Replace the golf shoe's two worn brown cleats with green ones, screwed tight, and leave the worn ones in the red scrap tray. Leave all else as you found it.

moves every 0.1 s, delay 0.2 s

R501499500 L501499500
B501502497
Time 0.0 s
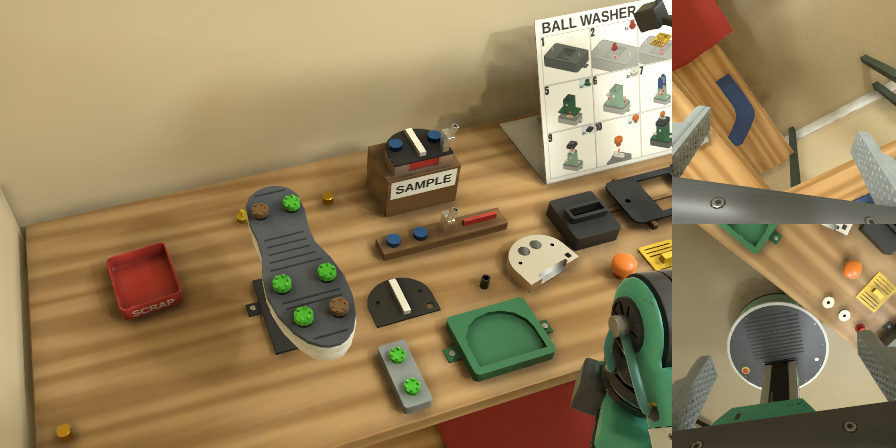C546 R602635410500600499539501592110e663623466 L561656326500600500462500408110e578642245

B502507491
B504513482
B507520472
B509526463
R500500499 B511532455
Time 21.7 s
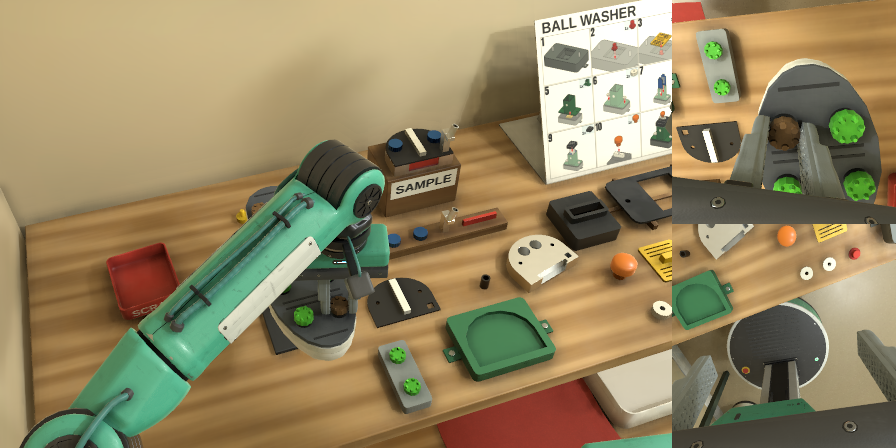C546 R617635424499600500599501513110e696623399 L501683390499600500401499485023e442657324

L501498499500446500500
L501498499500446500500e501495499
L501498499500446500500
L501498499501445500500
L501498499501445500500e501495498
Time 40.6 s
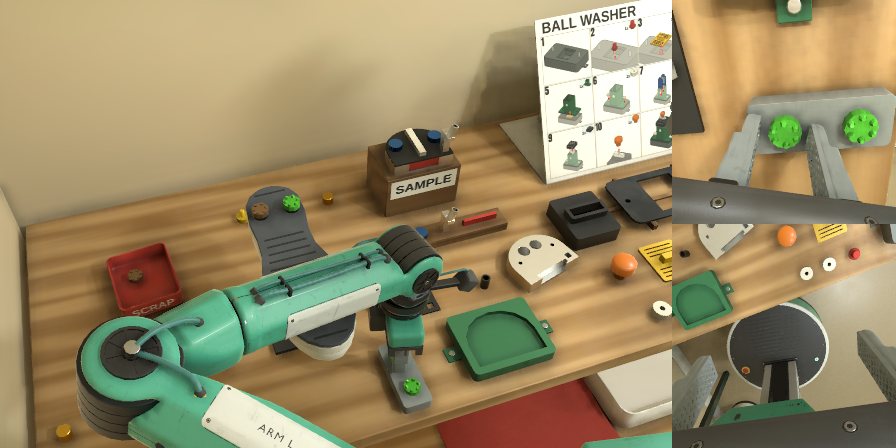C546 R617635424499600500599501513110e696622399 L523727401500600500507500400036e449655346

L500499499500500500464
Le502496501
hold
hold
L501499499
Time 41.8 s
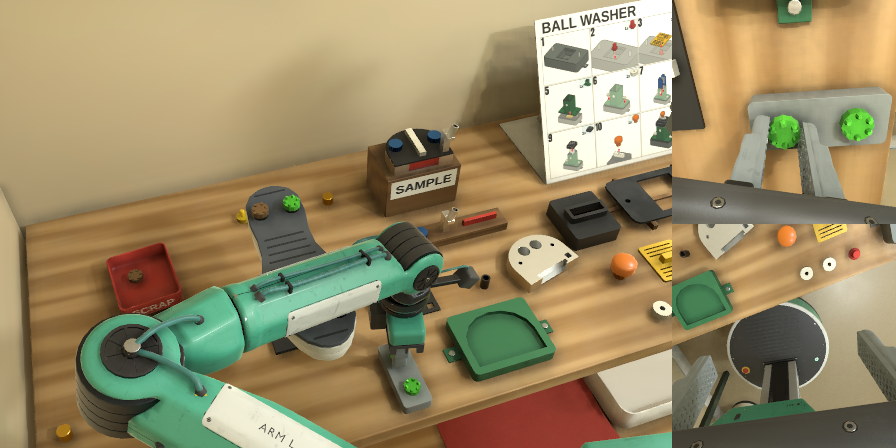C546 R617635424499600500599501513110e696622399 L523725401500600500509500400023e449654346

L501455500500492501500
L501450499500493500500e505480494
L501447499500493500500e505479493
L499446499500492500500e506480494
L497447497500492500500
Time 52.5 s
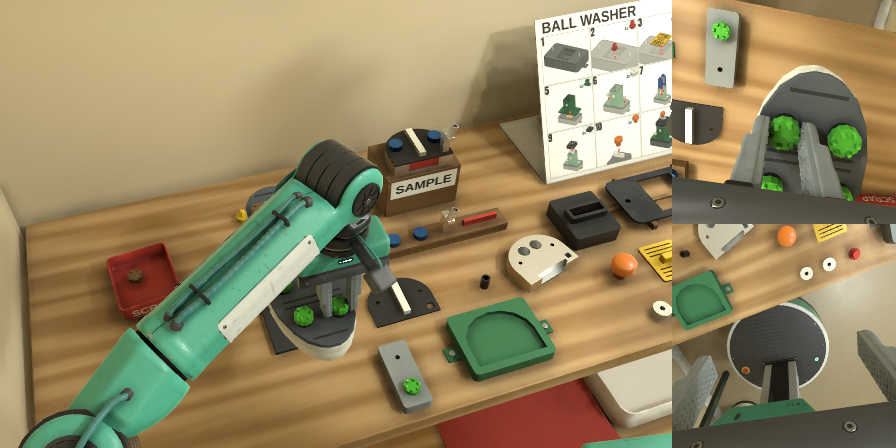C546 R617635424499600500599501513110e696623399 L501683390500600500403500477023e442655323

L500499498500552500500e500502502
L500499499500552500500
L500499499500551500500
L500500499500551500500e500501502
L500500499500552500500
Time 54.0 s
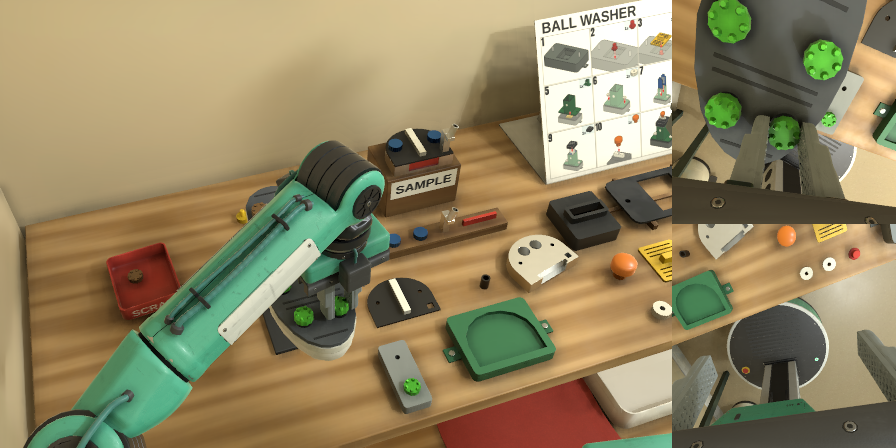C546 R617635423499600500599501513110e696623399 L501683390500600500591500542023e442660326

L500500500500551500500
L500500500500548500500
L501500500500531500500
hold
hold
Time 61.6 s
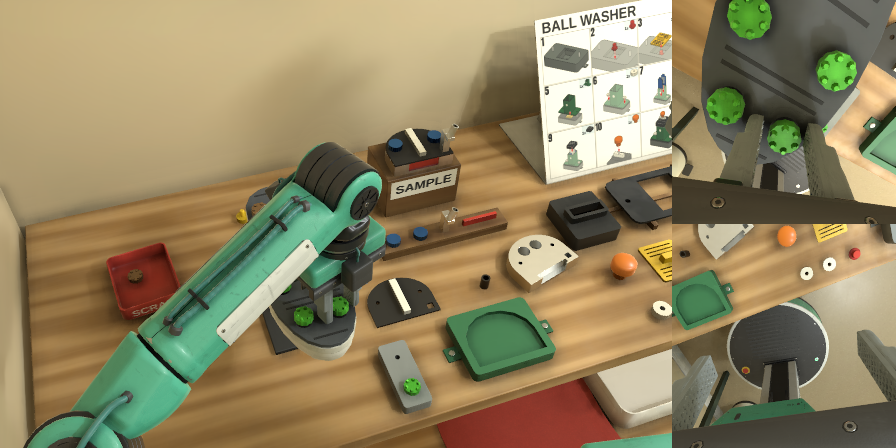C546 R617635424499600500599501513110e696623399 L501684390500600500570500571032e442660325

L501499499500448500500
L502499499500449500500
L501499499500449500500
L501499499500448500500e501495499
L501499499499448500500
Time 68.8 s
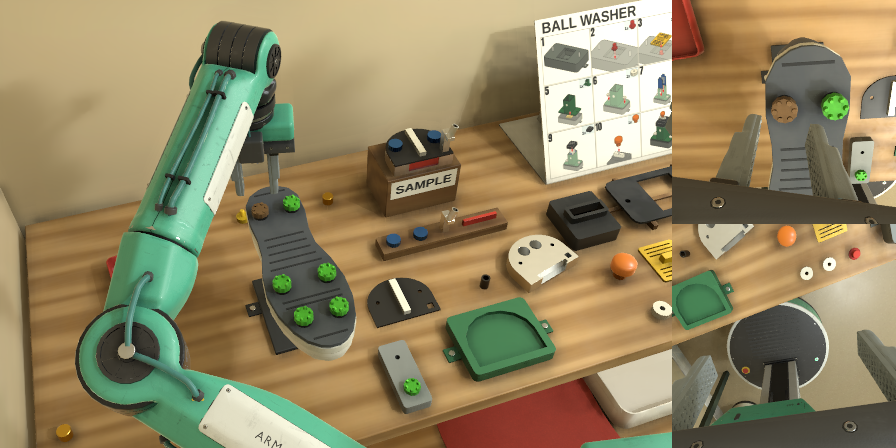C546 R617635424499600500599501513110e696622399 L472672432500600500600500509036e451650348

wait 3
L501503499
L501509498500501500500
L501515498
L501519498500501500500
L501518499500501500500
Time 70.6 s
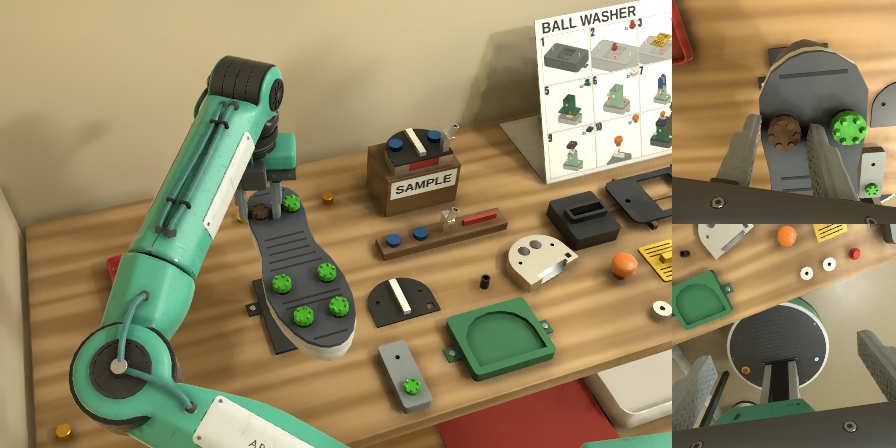C546 R617635424499600500599501513110e696622399 L472684432500600500600500506029e449656346

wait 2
L501499499500489500500
L501499499500476500500e502496502
L501499499500463500500
L501499499500453500500
L501499499499449500500e502496502
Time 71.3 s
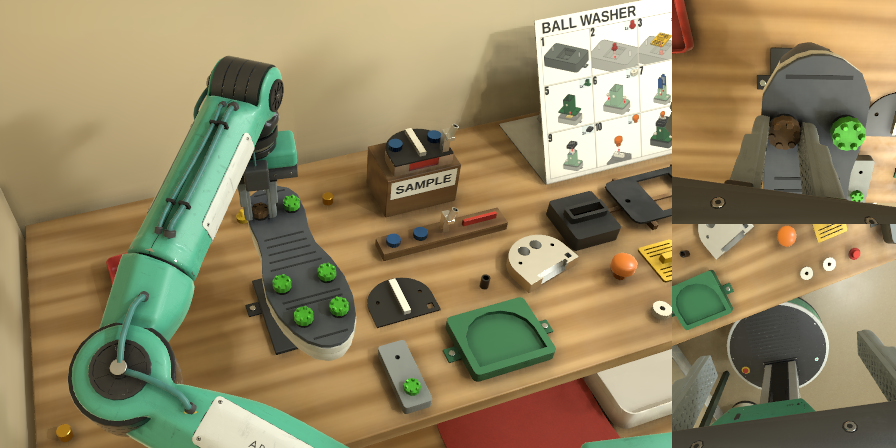C546 R617635423499600500599501513110e696623399 L472684432500600500597500523023e449655346

L501499499499448500500
L500499499500448500500
L500499499500448500500e501497500
L500499498500448500500
L500499498500448500500e502495502
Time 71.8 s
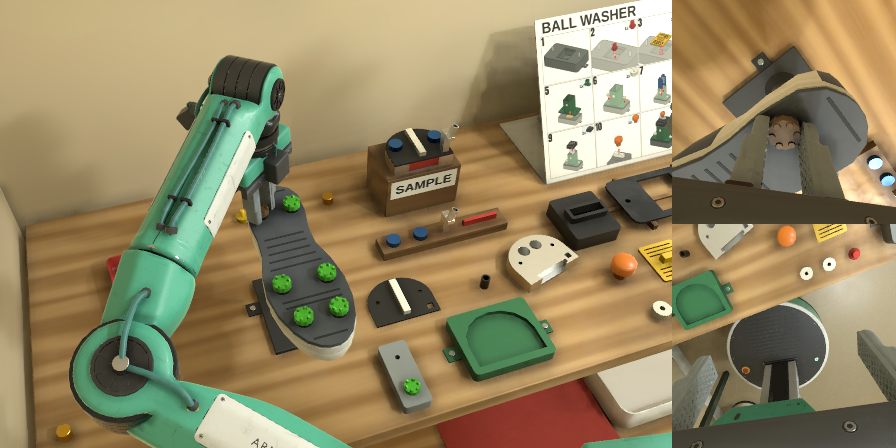C546 R617635424499600500599501513110e696623399 L473684432500600500540500592023e449654346

L500499498500449500500
L500499498500449500500
L500498497500448499500e501497501
L500498497500448499500
L500498497499448500500e502494500
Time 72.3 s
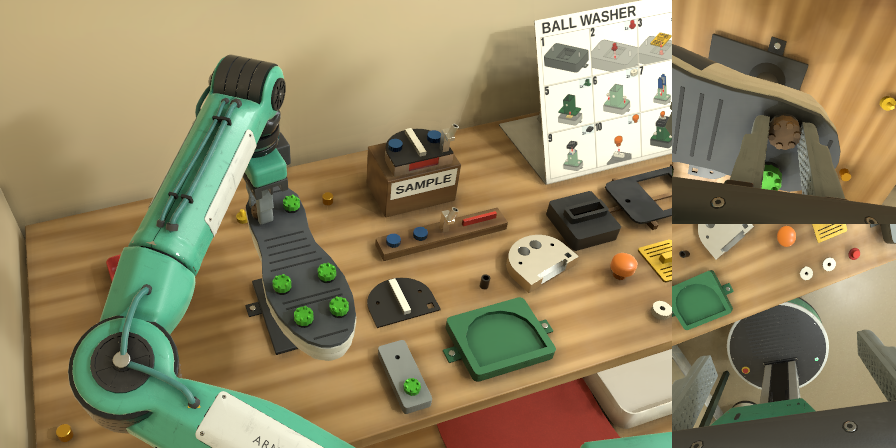C546 R617635424499600500599501513110e696623399 L472684433500600500447500585023e449652345

L501498497499448500500
L501498497500448500500
L501498496500448500500e502495501
L501498496499448500500e502494500
L501498496499449500500e502496501
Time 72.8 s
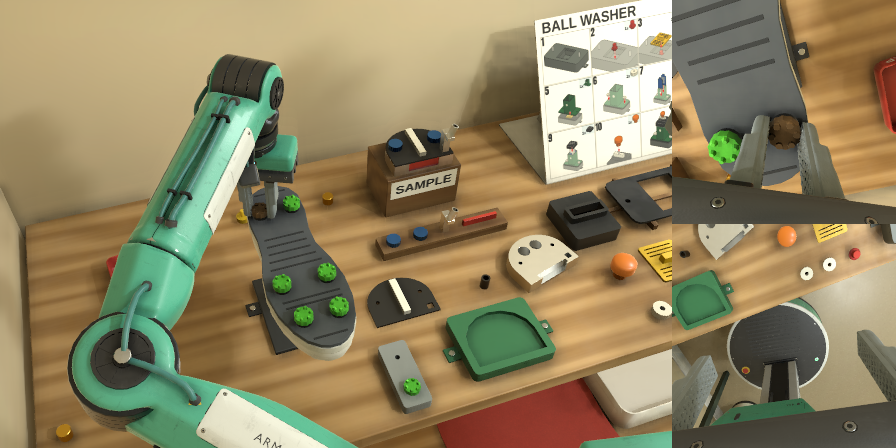C546 R617635424499600500599501513110e696622399 L472684433500600500400500503023e450650344

L502498496500449500500e502496501
L502498496500448500500e502496501
L502498497499448500500e502495501
L502498497499448499500
L502498497499448500500
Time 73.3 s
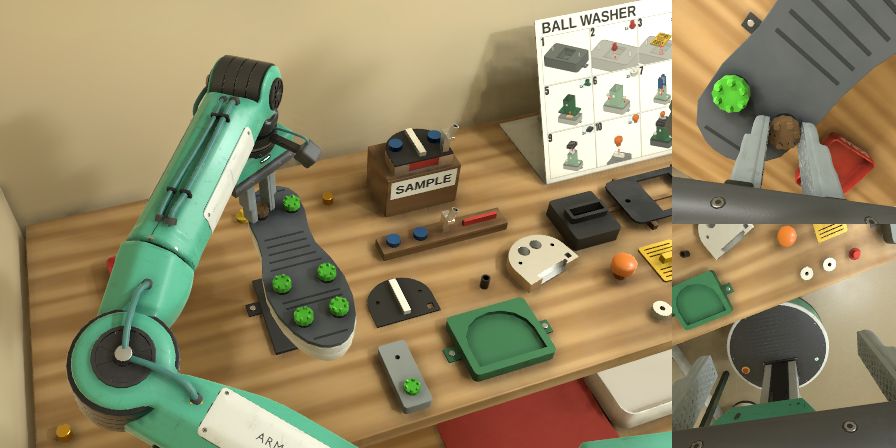C546 R617635424499600500599501513110e696623399 L472684433500600501442501419023e450648343

L503498497499449500500e503494501
L503498497500449499500
L503498498500448499500
L502498498499448499500e503494502
L502498498499452499500
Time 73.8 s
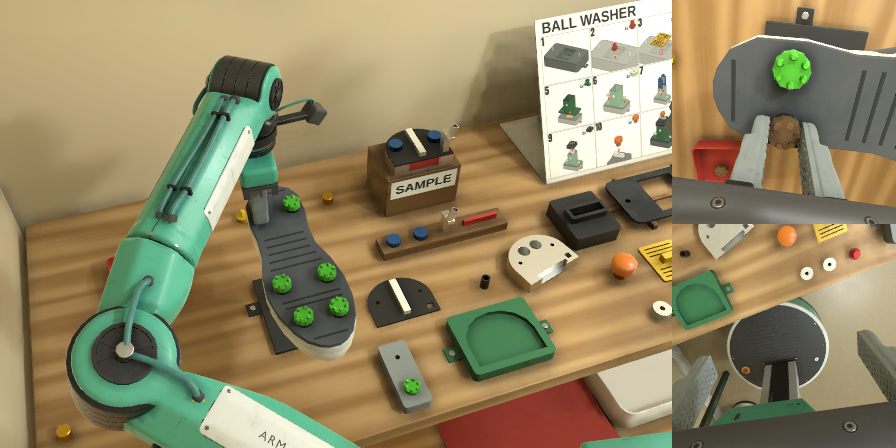C546 R617635424499600500599501513110e696622399 L472684432500600501534501406023e451645342

L502498498500470500500
hold
hold
hold
L502498499499501499514
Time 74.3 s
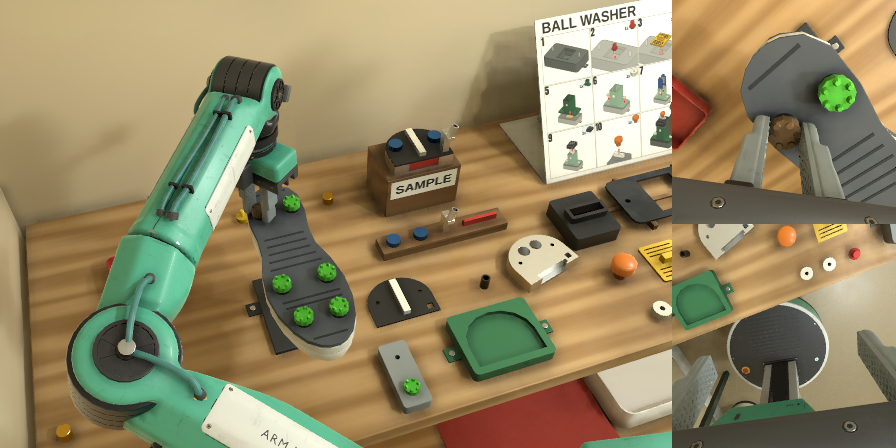C546 R617635424499600500599501513110e697622399 L472684432499600501585501447023e451644342

L502498499499506499509
L502499499500523500500
L501499499500541500500e500503501
L501499499500550500500
L501498499500552500500
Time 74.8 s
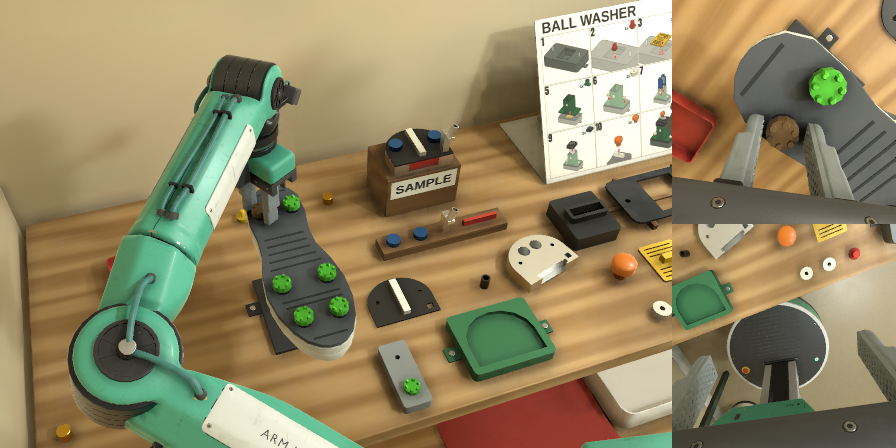C546 R617635423499600500599501513110e697622399 L472684432500600500570500428032e451644343

L501499499500552500500e500503503
L501499499500552500500
L502498499501552500500
L501499499500551500500e500504503
L501499499500551500500
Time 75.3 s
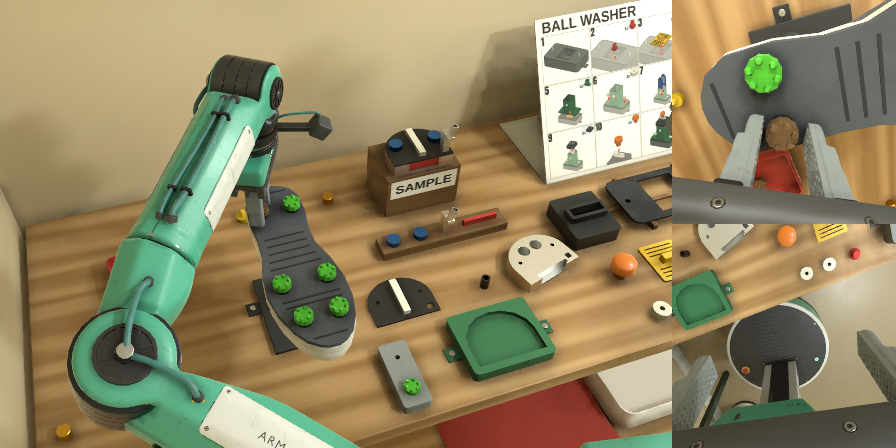C546 R617635423499600500599501513110e696622399 L472683432500600500480500402032e451646343

L501498499500552500500e501502503
L501499499500552501500
L501499499500551501500
L501499499500551500500e500503503
L501499499500552500500
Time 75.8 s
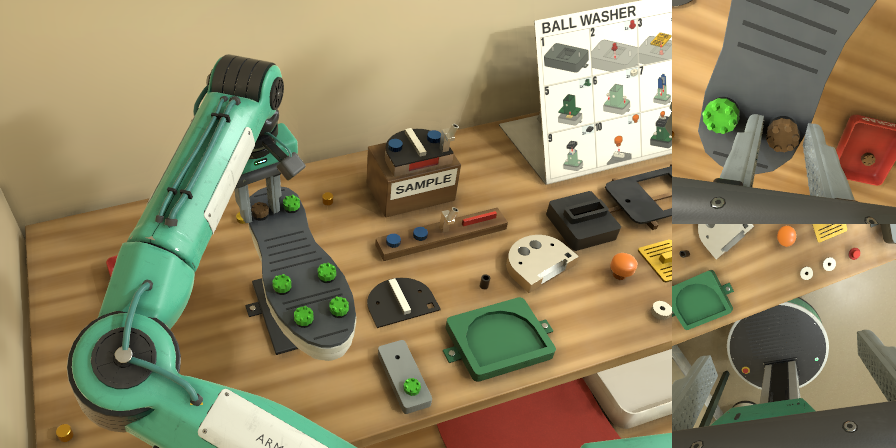C546 R617635423499600500599501513110e696623399 L472683432500600500408500462032e450649344

L501498499501552500500
L501499499500551500500e500504502
L501499499500551500500
L502498499500552500500e501501503
L501499499500552501500
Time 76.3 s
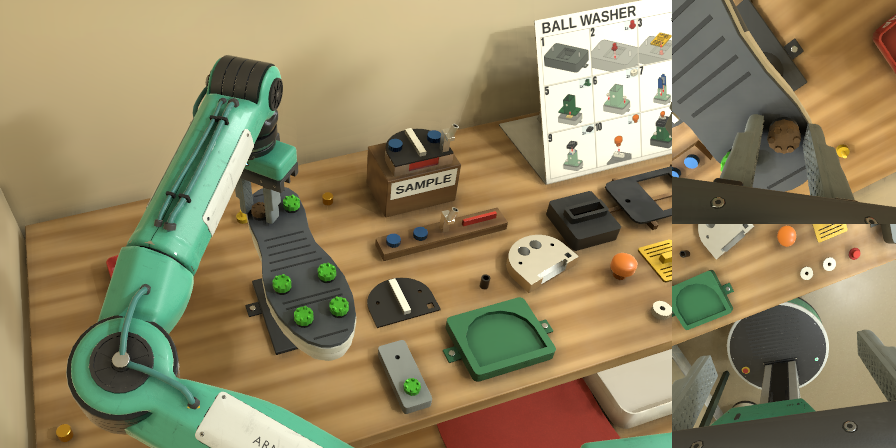C546 R617635423499600500599501513110e696623399 L472684432500600500416500554032e449651344

L501498499501551501500
L501499499500551500500e501502504
L501499499500552500500
L502498500501552500500
L501499499501548500500e500502502
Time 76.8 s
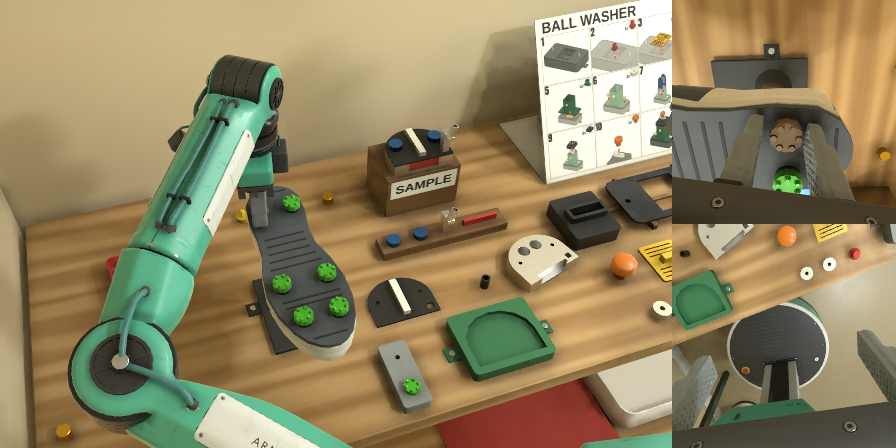C546 R617635423499600500599501513110e696623399 L472684432500600499498501600032e449653345

L501499499500531500500
L501498499500512500468
hold
L501499498500495501500
L501499498500476501500
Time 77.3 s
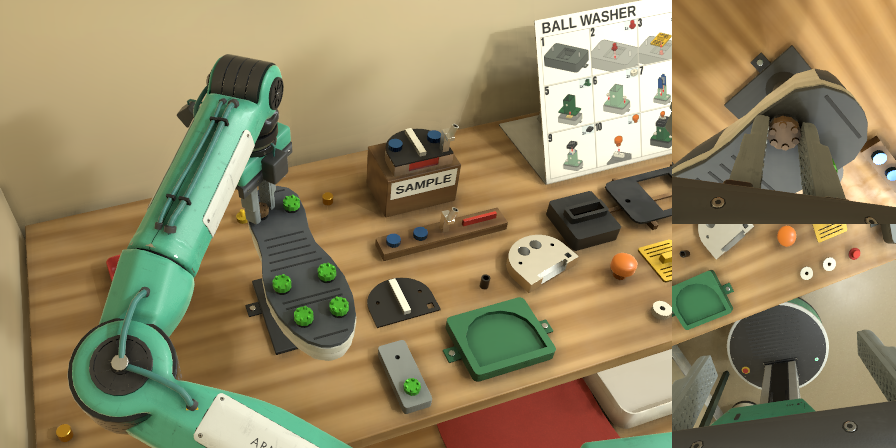C546 R617635424499600500599501513110e696622399 L472683432500600500553500585024e449653345

L501499498500458500500
L501499498500449500500e502495501
L501499498499447500500
L501499498499447500500
L501499498500448500500e502495502
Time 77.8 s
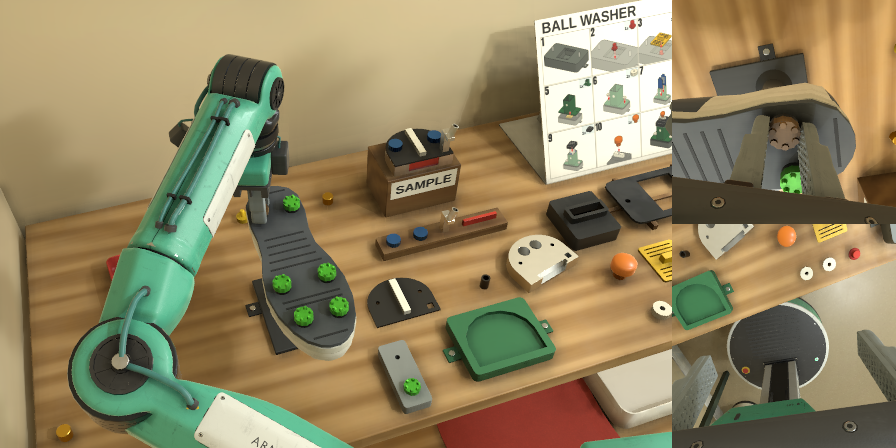C546 R617635424499600500599501513110e696622399 L472683432500600500494500600023e449653345

L501499498500447500500
L501499497499447500500
L501499497499447500500e502496501
L501499497499447499500
L501499497499447499500
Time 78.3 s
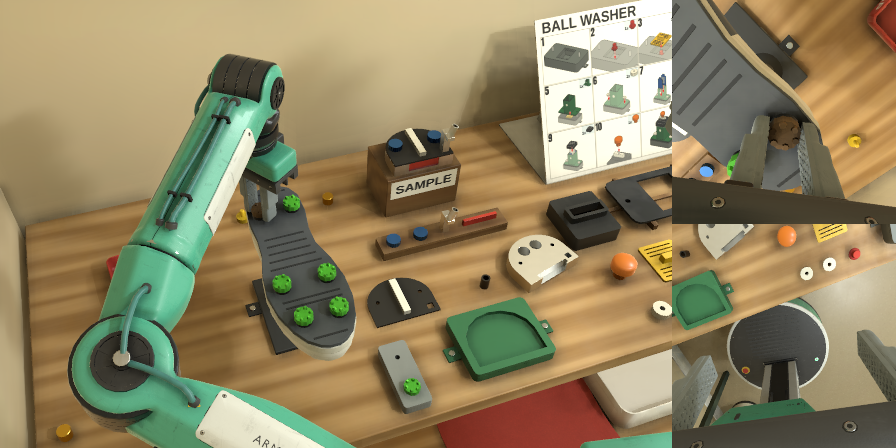C546 R617635424499600500599501513110e696622399 L472683433500600500414500551023e450651345

L501499497499447500500e502495501
L501499497499447500500
L502499497500447499500
L502499497500448499500e502495501
L502498497499448499500
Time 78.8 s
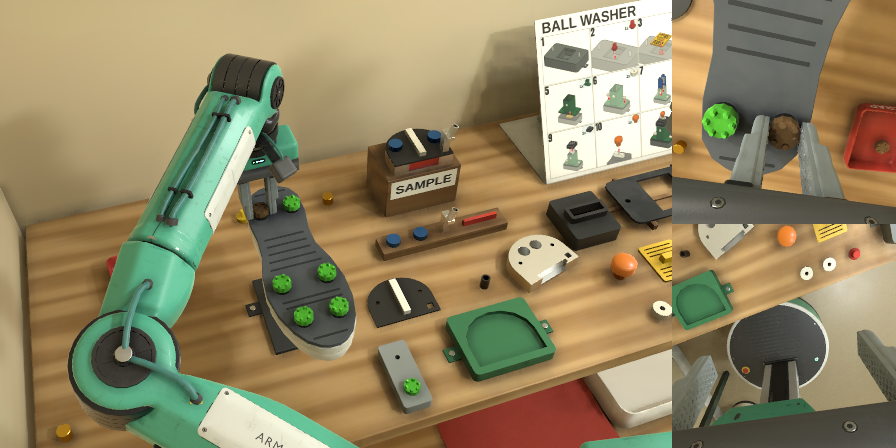C546 R617635424499600500599501513110e696622399 L472683433500600500410500456023e450649344

L502498497500447499500
L502498497500447499500e502495501
L502498497500447499500
L502498498500447500500
L502498498500447500500e502495500
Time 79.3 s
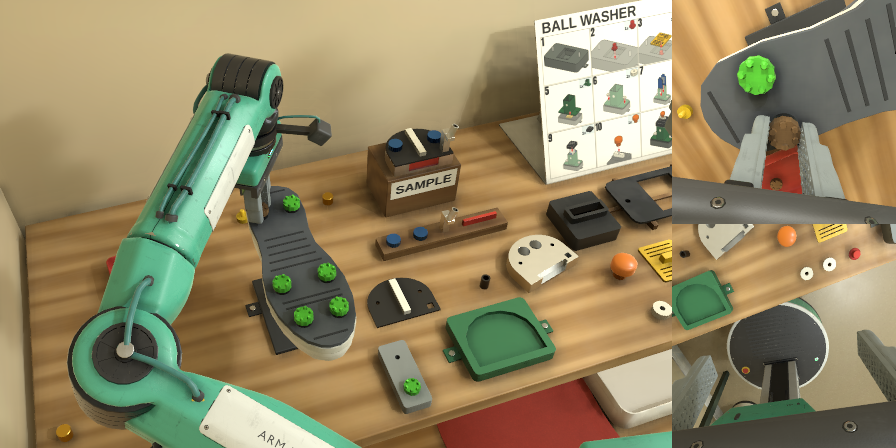C546 R617635424499600500599501513110e696622399 L472683432500600500486500401023e451647343

L502498498501447500500
L502498498501447500500
L502498498500451500500e502496500
L502498498500469500500
hold
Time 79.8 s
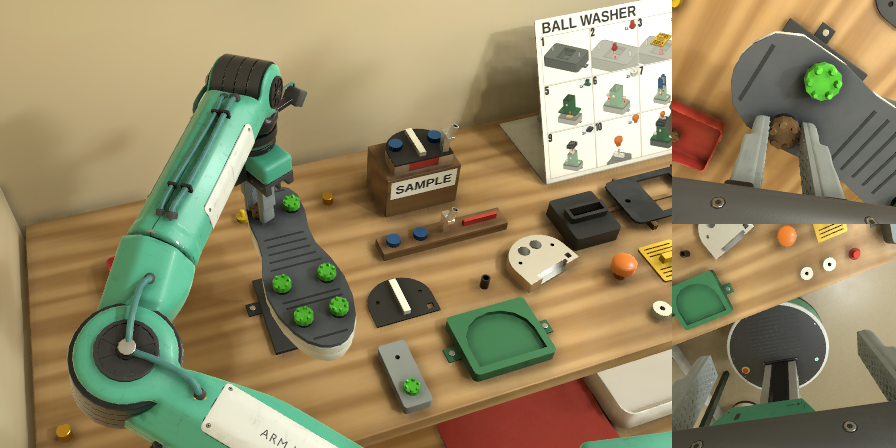C546 R617635424499600500599501513110e696622399 L472683432500600500574500433023e451645343

hold
hold
L501498499
hold
hold
hold
L501499499500500500500
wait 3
L501499499501501501514
L501499498501505501509
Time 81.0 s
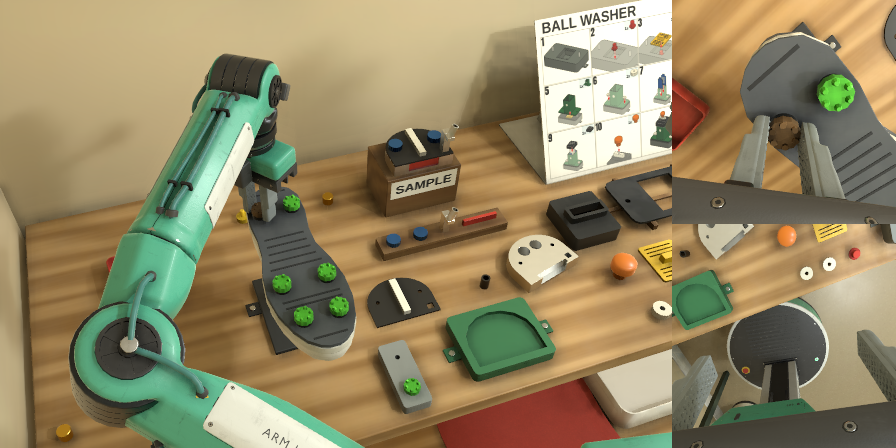C546 R617635423499600500599501513110e696622399 L472683432501600499585499447023e451644343

L502499498500522501500
L502499499500541500500
L501498500500550500500e500503503
L500498499500552500500
L502498499501552500500
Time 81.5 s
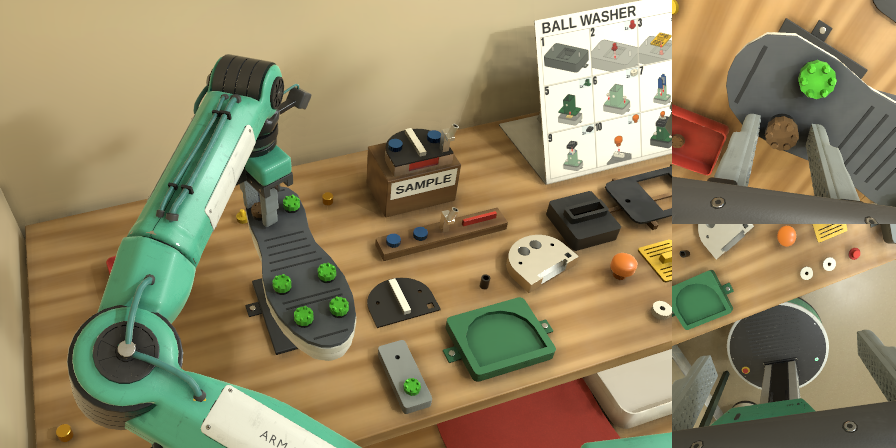C546 R617635424499600500599501513110e696623399 L472683432500600500555500417037e451645343

L502499499501551500500e500504503
L501499499500551500500
L501499499500552501500
L501499499500552501500e500503503
L501499499500552500500
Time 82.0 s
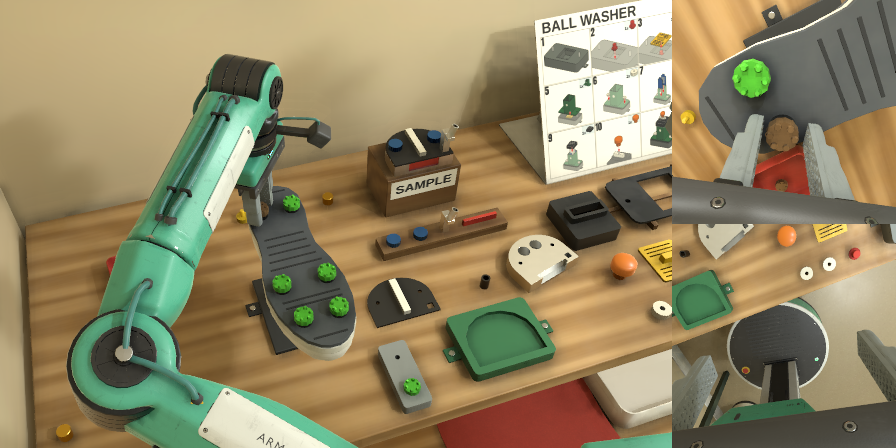C546 R617635423499600500599501513110e696623399 L472683432500600500462500408032e450647343

L501499499500551500500e501502503
L501499499500551500500
L501498499500552500500
L501499499500552500500e500503503
L501499499500551500500
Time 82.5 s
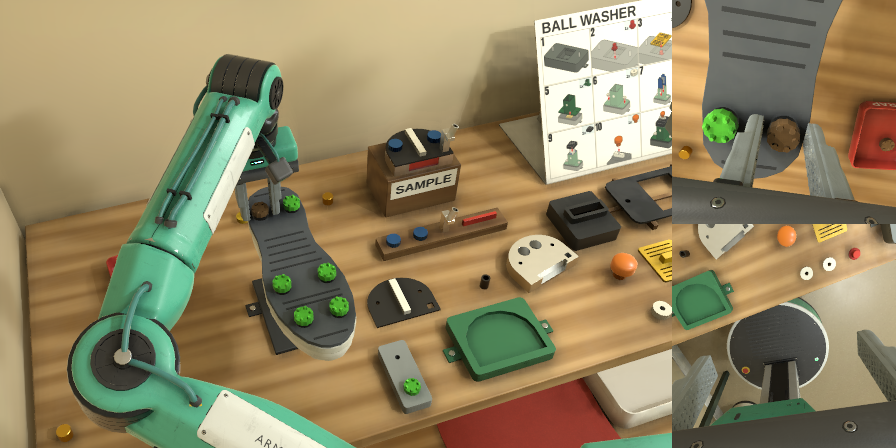C546 R617635424499600500599501513110e696623399 L472683432500600500402500480032e450650344

L501499499501551501500
L501499499501552501500e500503502
L501499499500552500500
L502498499500551500500e501501503
L502499499500551500500
